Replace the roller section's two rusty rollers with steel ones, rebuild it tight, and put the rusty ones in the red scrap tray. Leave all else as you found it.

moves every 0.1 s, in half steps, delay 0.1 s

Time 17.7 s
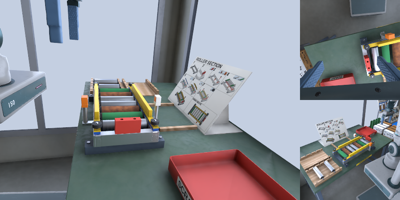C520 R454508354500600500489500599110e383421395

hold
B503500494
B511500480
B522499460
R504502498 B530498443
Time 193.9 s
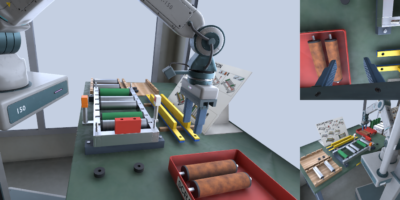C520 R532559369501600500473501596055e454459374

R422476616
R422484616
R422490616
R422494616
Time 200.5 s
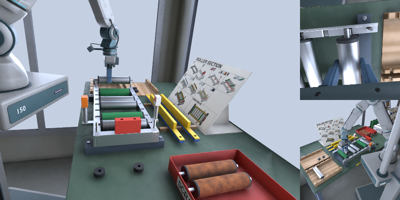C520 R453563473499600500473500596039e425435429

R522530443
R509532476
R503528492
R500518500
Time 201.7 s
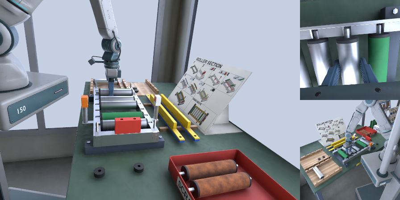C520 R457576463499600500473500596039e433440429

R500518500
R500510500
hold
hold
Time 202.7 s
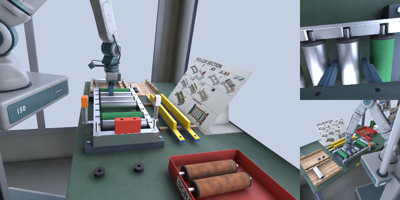C520 R457580463500600500473500596049e435442432

R499472498
R500456500
R499448503
R492448521500500500506e476474478
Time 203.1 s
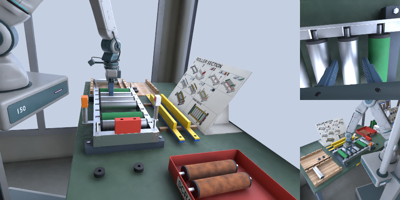C520 R457575463500600500473500596049e432439429

R481452549
R469466579
R459480604
R452492618
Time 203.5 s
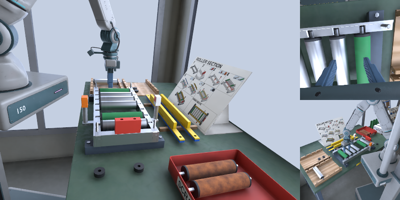C520 R454566472500600500473500596055e427435428

R452498622
R452500622
R450502623
R449502622
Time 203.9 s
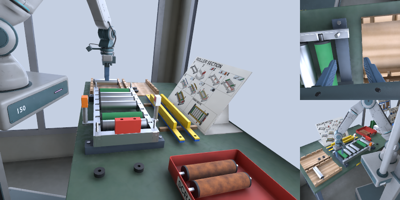C520 R444565496500600500473500596055e424440442

R449504622
R451506621
R452508622
R453512620
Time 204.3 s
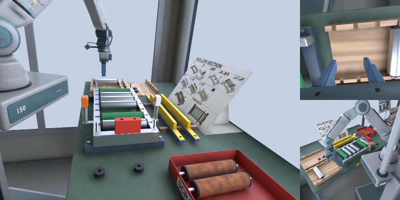C520 R434565521500600500473500596055e420448457

R454518617
R459526604
R468532582
R480536551
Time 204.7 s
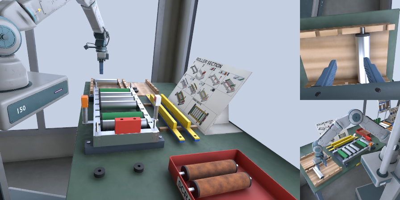C520 R425569544500600500473500596055e415462472

R491534524
R498524505
R502512499
hold
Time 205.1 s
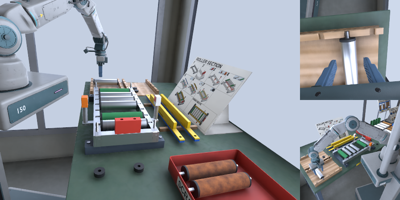C520 R422575551500600500473500596055e413470478

hold
hold
R509518500
R516536501e520530508
R515550499e519536511
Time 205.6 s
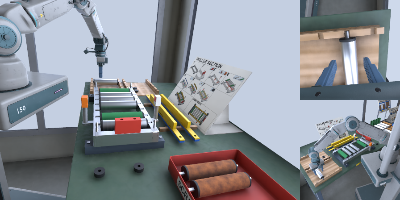C520 R423576551501600500473500596055e414471478

R506546499
R499538498
R498526501500500500500
R500514500
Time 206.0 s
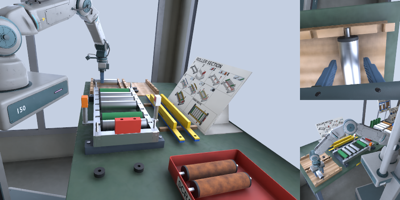C520 R425585551500600500473500596055e416477480

hold
hold
R500500500500500500460
R500500500500500500460
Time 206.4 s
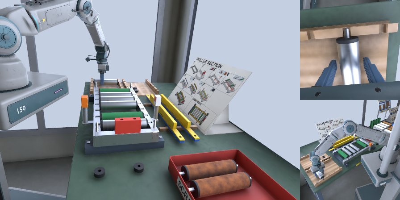C520 R425588552500600500473500596055e416478481

R499500498500500500460
R499498498500500500490
R499498498500500500490
R500498500500500500490
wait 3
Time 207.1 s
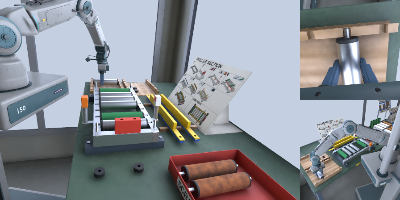C520 R425588551500600500473500596039e416478481

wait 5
R500476500
R502450499
R504414494
R506396484
R512390465
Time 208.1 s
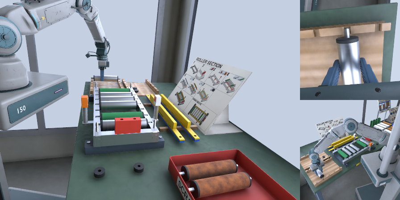C520 R425579551500600500473500596039e416473478

R521402441
R530436413
R535468392
R541492376
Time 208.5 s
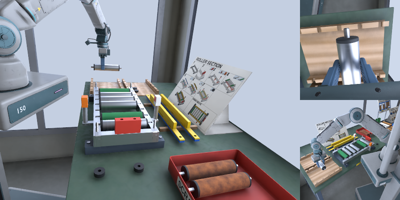C520 R429560540500600500473500596039e417456467

R545496370
R547498365
R547498365
R547498365
